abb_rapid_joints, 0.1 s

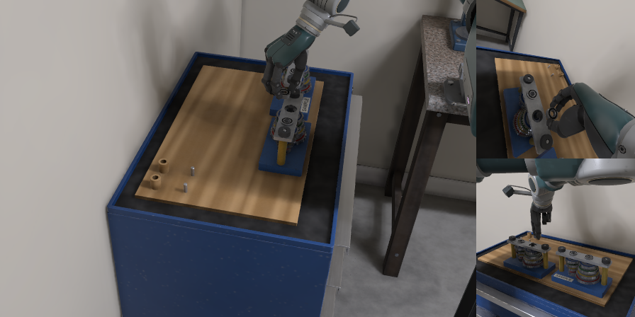R joints 100 72 -114 128 70 -41 21, 441 -155 148, 1 0 -100, 73 68 0, 21, tips 15 29 124, 23 66 125, 6 64 125, -10 41 57, -22 41 52. Torso joints 864. Base. Camera 334 950 831, 14 -77 -62, -98 -21 3
MoveAbsJ [100.3,71.8,-114.0,128.3,70.4,-41.3,20.5], vmax, fine, tool0;
g_MoveTo 21.0;
Set_thumb [15.4,28.9,124.3];
Set_index [23.4,65.6,125.5];
Set_middle [6.3,64.3,125.2];
Set_ring [-9.7,40.9,57.1];
Set_little [-21.5,40.7,52.1];
Set_torso [863.5];
Set_base [0.0,0.0,0.0];

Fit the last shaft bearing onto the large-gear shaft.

MoveAbsJ [98.0,71.4,-112.9,129.6,64.9,-42.2,27.4], vmax, fine, tool0;
g_MoveTo 6.2;
Set_thumb [16.2,41.2,120.9];
Set_index [22.4,59.2,123.1];
Set_middle [6.1,57.6,122.5];
Set_ring [-9.6,40.9,57.2];
Set_little [-21.3,40.9,50.9];
